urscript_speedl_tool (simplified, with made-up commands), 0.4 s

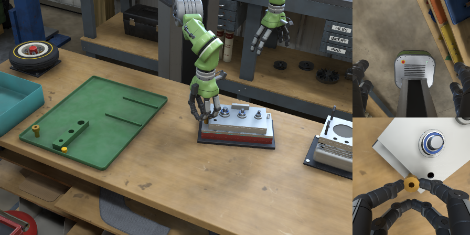R 105 895 1223, 0 100 0, 66 0 -75, 17, tips 17 -16 145, 18 17 146, -18 4 145, -18 -5 145. L 388 849 1629, 0 100 0, -84 0 -54, 126, tips 18 74 147, 18 -74 147, -18 -74 147, -18 74 147. Base. Camera 984, 1 60 80, 100 -2 0

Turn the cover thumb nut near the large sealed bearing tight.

right: speedl(in_tool([0.000, 0.000, 0.000, 0.00, 0.00, 0.00]), a=5)
right: rq_move(246)
right: set_thumb([-0.004, -0.076, 0.044])
right: set_index([0.000, 0.108, 0.074])
right: set_middle([0.000, 0.098, 0.080])
right: set_ring([0.000, -0.097, 0.080])
left: speedl(in_tool([0.000, 0.000, 0.000, 0.00, 0.00, 0.00]), a=5)
left: rq_move(0)
left: set_thumb([0.000, 0.000, 0.000])
left: set_index([0.000, 0.000, 0.000])
left: set_middle([0.000, 0.000, 0.000])
left: set_ring([0.000, 0.000, 0.000])
set_base([0.000, 0.000, 0.000])
